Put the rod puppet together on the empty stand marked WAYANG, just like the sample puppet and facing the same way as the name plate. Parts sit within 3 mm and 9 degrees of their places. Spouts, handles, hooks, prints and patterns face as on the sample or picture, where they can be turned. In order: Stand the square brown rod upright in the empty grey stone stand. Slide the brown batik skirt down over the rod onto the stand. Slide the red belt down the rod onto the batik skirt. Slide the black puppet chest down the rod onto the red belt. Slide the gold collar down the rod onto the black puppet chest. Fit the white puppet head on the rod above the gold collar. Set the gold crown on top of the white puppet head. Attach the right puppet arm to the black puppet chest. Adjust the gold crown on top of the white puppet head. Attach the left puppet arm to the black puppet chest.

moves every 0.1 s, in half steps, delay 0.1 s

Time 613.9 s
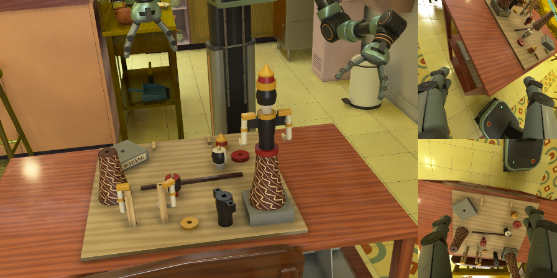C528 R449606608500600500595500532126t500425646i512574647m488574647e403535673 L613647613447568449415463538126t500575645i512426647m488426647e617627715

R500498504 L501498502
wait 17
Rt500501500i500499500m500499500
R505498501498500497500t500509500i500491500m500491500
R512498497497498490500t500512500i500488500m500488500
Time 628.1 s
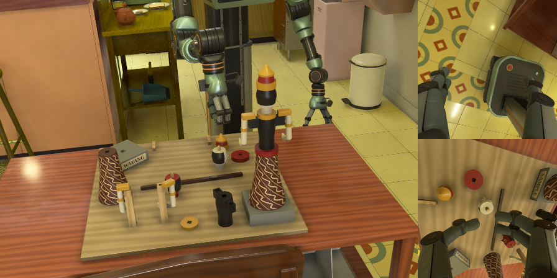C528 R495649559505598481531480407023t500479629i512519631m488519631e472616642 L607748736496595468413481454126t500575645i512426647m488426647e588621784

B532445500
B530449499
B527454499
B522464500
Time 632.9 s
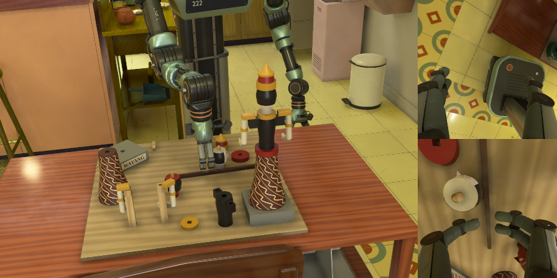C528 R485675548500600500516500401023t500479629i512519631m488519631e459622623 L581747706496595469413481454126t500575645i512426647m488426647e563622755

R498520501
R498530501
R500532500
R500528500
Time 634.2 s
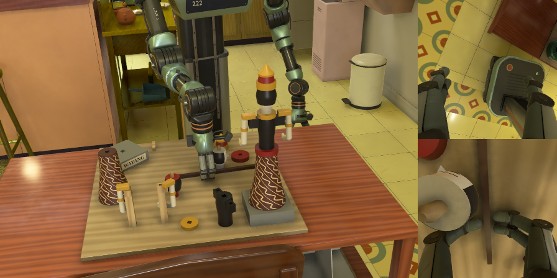C528 R486684548500600500516500401015t500483629i512516631m488516631e459622623 L581747706496595469413481454126t500575645i512426647m488426647e563622755

Rt500503500i500495500m500495500
Ri500495500m500495500
Rt500503500i500495500m500495500
Rt500499500i500499500m500499500
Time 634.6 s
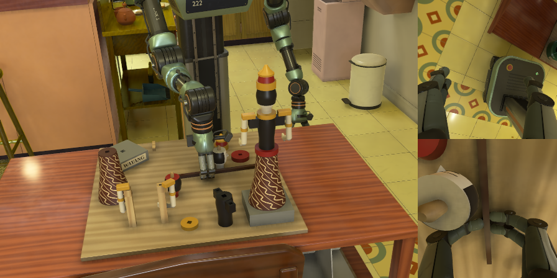C528 R485684548500600500516500401008t500486629i512511631m488511631e459622623 L581747706496595469413481454126t500575645i512426647m488426647e563622755

R498500501t500506496i500495497m500495497
Rt500513491i500490493m500490493
R499502503t500518487i500486490m500486490
Rt500516489
R499502503t500517489i500485492m500485492
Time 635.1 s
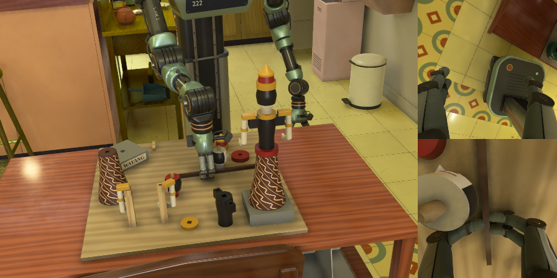C528 R485684548500600500516500401005t500487628i512509630m488509630e459622623 L581747706496595469413481454126t500575645i512426647m488426647e563622755

hold
R498504501
R498504501i500485491m500485491
hold
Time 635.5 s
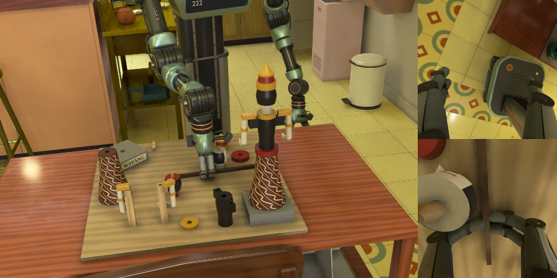C528 R486684548500600500516499401005t500488628i512509630m488509630e459622623 L581747706496595469413481454126t500575645i512426647m488426647e563622755

hold
R499488503
R499470503
R498446501501504490500
R497430499504508479500
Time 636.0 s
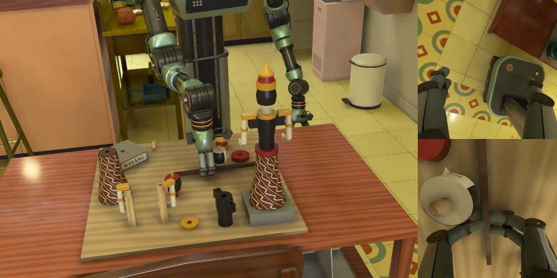C528 R486681548501600500515500401004t500488629i512509630m488509630e459622623 L581747705496595469413481454126t500575645i512426647m488426647e563622755

R496422500504512472500
R497424502504512467500
R497430502504514465500
R498436501503514463500
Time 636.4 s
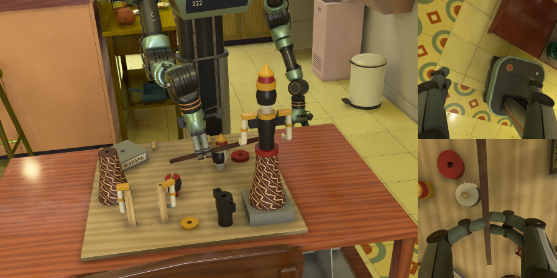C528 R486665548521598501507499400004t500488629i512509630m488509630e452623622 L581747706496595469413481454126t500575645i512426647m488426647e563621755

R499444503502514464500
R499450505500514462500
R497458507500514462500
R495464508499514463500
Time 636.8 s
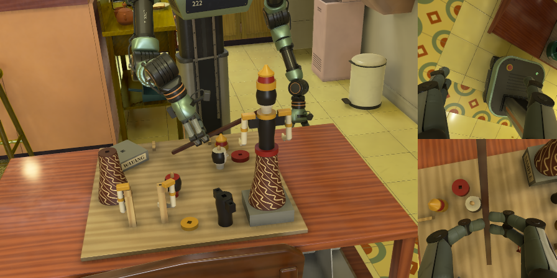C528 R486654548545589498497500400004t500488629i512509630m488509630e441624623 L581747706496595469413481454126t500575645i512426647m488426647e563621755

R495470510499514463500
R495474510497512464500
R496480509496510470500
R497486507496506479500
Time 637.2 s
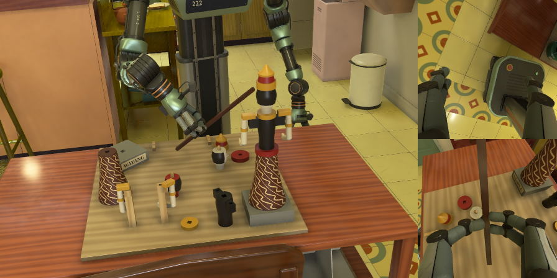C528 R486648550565576492488500401004t500488629i512509630m488509630e428626627 L581747706496595469413481454126t500575645i512426647m488426647e563622755

R499494505500504488500
hold
R501498502499500498500
hold
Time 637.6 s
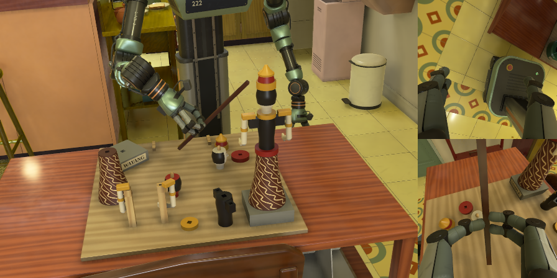C528 R486647550570571490485500401004t500488629i512509630m488509630e423626630 L581747706496595469413481454126t500575645i512426647m488426647e563622755

hold
B500500499
B500500491
B500500477
B500500460
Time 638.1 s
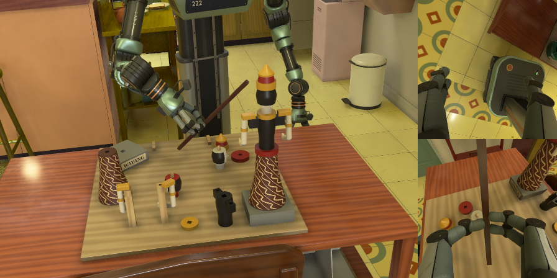C528 R486647550570570489485500401004t500488629i512509630m488509630e422626631 L581747705496595469413481454126t500575645i512426647m488426647e563622755

B501500446
B501500434
B501500428
B500500425
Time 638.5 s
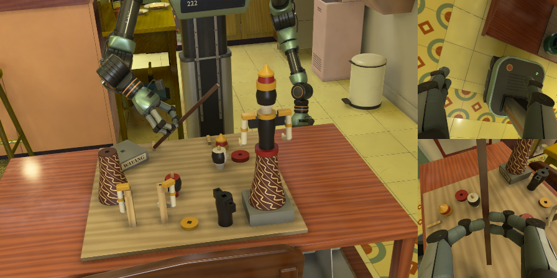C528 R464647553568570479471500404004t500488629i512509630m488509630e413626641 L580747692492595469407481467126t500575645i512426647m488426647e570622744

B500500429
B500500436
B501500448
B501500463
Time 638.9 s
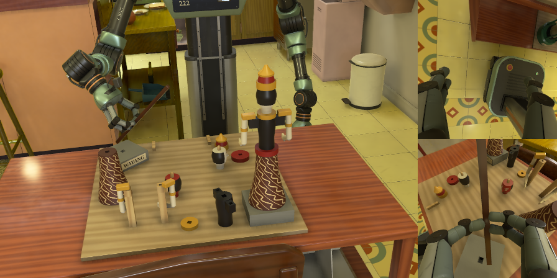C528 R434647562563570466452500412004t500488629i512509630m488509630e402626658 L576747675486595472403481487126t500575645i512426647m488426647e576622727

B500500480
hold
hold
hold
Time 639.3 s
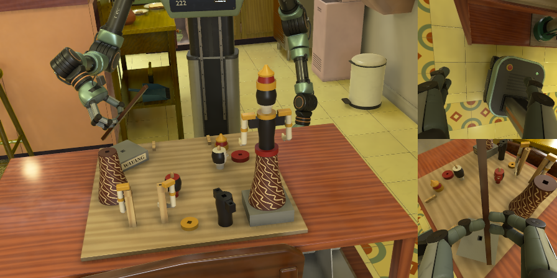C528 R424647566560570462446500416004t500488629i512509630m488509630e399626665 L574747669484595473402481494126t500575645i512426647m488426647e578622721

hold
hold
R500496504496502493500
R500492507491506485500
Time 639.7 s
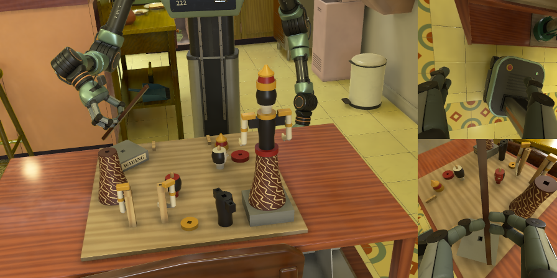C528 R424647566560570462446500416004t500488629i512509630m488509630e399626664 L574747669484595473402481493126t500575645i512426647m488426647e578622722

R497492514484510477500
R498490515481512472500
R497494518478512471500
R499496517478512471500
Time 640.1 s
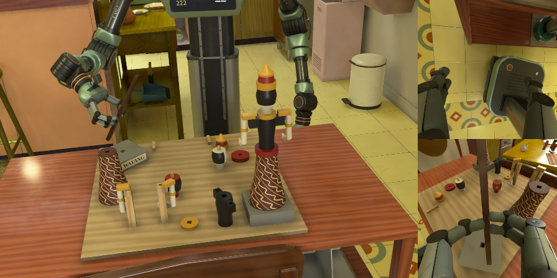C528 R424646567566557452442500419004t500488629i512509630m488509630e394627673 L574747669484595473402481493126t500575645i512426647m488426647e578622722

R499500517478510471500
R498502515478510471500
R496504516476512472500
R497504518474512473500
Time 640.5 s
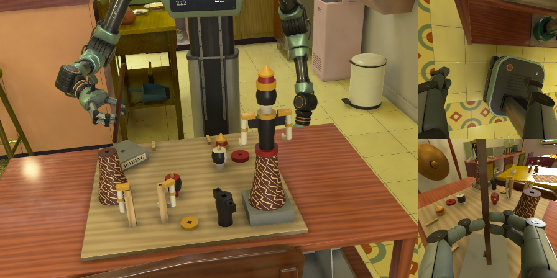C528 R424645570572532438435500424004t500488629i512509630m488509630e391627684 L574747669484595473402481493126t500575645i512426647m488426647e578622722

R497504518474512473500
R498500515476512475500
R500498512479510477500
R500496507483506484500
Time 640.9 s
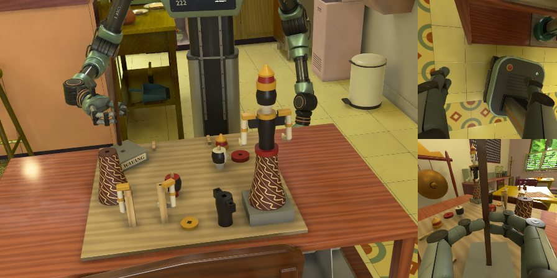C528 R423645573570508429428500430004t500488629i512509630m488509630e393629692 L574747669484595473402481493126t500575645i512426647m488426647e578622722

R500498504490504492500
R501498502
hold
hold
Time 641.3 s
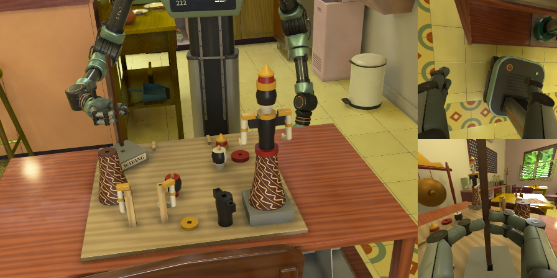C528 R423645574568500427427500432004t500488629i512509630m488509630e396630694 L574747669484595473402481493126t500575645i512426647m488426647e578622722

hold
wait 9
R503510498
R504520495
R505522497
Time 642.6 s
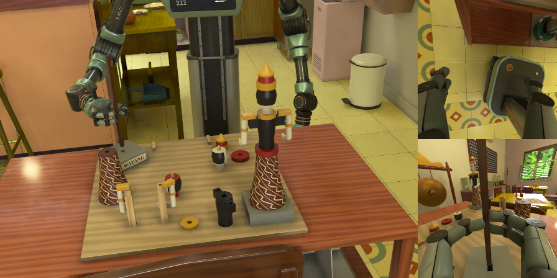C528 R423645574568500427427500432004t500488629i512509630m488509630e396630694 L574747669484595473402481493126t500575645i512426647m488426647e578622722

R502520499
R501518502
R501514502
hold
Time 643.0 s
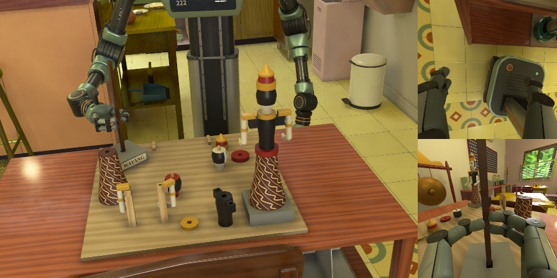C528 R424650573568500427427500432004t500488629i512509630m488509630e398631692 L574747669484595473402481493126t500575645i512426647m488426647e578622722

R500502500
hold
hold
R501506502
R501512502
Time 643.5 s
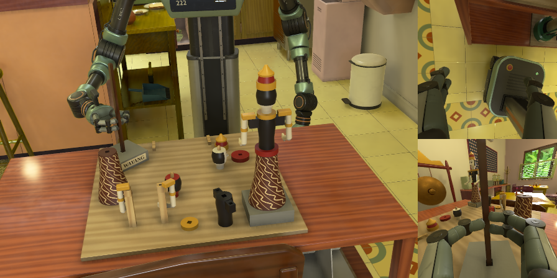C528 R423651573568500427427500432004t500488629i512509630m488509630e399632692 L574747669484595473402481493126t500575645i512426647m488426647e578622722

R500516500
R500518500
R503518501
R503516501
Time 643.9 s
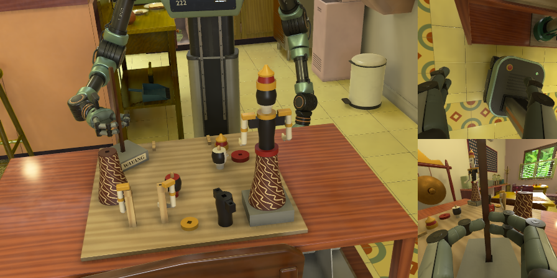C528 R423654573568500427427499432004t500488629i512509630m488509630e400632691 L574747669484595473402481493126t500575645i512426647m488426647e578622722

hold
hold
hold
R498506501
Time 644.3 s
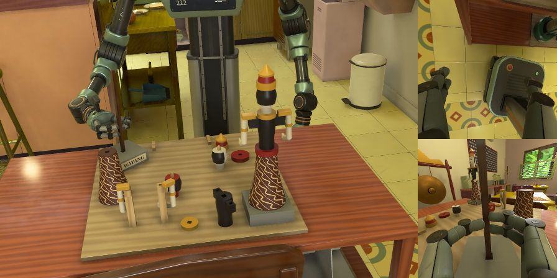C528 R424656573568499427427499432004t500488629i512509630m488509630e401632690 L574747669484595473402481493126t500575645i512426647m488426647e578622722

Rt500516489i500485489m500485490
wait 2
Rt500510495i500487493m500487494
Rt500499509i500502508m500502509
Rt500474520i500532520m500532520
R501506502t500450518i500557517m500552519
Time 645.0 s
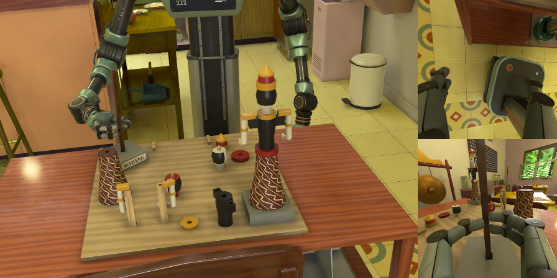C528 R424656573568499427427499432005t500487631i512509632m488509632e401632690 L574747669484595473402481493126t500575645i512426647m488426647e578622722

Rt500446508i500550510m500558507
Rt500460498i500535498m500540497
Ri500518496
Rt500492498i500512497
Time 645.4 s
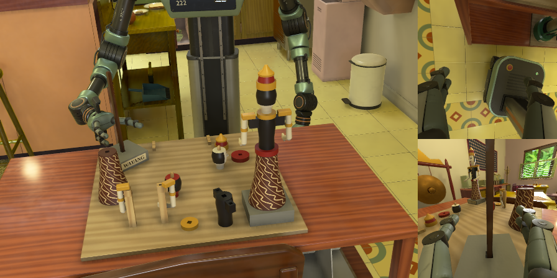C528 R424657573568500427427500432114t500433648i512562650m488566649e401633690 L574747669484595473402481493126t500575645i512426647m488426647e578622722

Rt500497499i500507498
Rt500498499m500501500
hold
hold
